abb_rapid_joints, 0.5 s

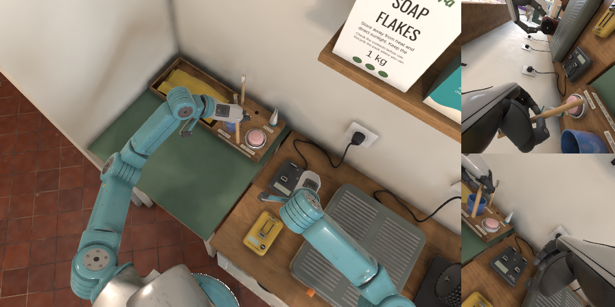R joints 106 23 -74 104 65 -100 75, 519 -60 234, 0 0 -100, 100 -1 0, 30, tips 15 24 124, 21 69 126, 4 69 125. L joints 65 34 -25 88 69 -72 -49, 647 219 187, 53 -2 -85, -33 92 -23, 1, tips 18 -33 107, 19 -55 109, 7 -45 63. Torso joints 279. Base. Camera 199 -21 1106, 33 19 -92, 55 -83 3
T_ROB_R: MoveAbsJ [106.2,23.2,-73.6,104.2,64.6,-100.1,75.0], vmax, fine, tool0;
T_ROB_R: g_MoveTo 30.2;
T_ROB_R: Set_thumb [15.3,24.1,124.4];
T_ROB_R: Set_index [21.5,69.2,125.6];
T_ROB_R: Set_middle [4.4,69.4,125.2];
T_ROB_L: MoveAbsJ [65.5,34.2,-25.0,87.9,69.0,-72.4,-49.5], vmax, fine, tool0;
T_ROB_L: g_MoveTo 1.5;
T_ROB_L: Set_thumb [18.1,-33.3,106.7];
T_ROB_L: Set_index [18.6,-54.8,108.6];
T_ROB_L: Set_middle [6.6,-44.8,63.1];
Set_torso [278.6];
Set_base [0.0,0.0,0.0];

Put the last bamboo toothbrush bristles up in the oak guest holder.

T_ROB_R: g_MoveTo 30.1;
T_ROB_R: Set_thumb [15.9,23.5,124.9];
T_ROB_L: MoveAbsJ [79.7,19.9,-30.6,47.4,72.9,-62.5,-100.5], vmax, fine, tool0;
T_ROB_L: g_MoveTo 0.0;
T_ROB_L: Set_thumb [18.1,-36.1,104.5];
T_ROB_L: Set_index [20.6,-47.3,104.1];
T_ROB_L: Set_middle [6.6,-44.8,63.6];
Set_base [0.0,0.2,0.0];
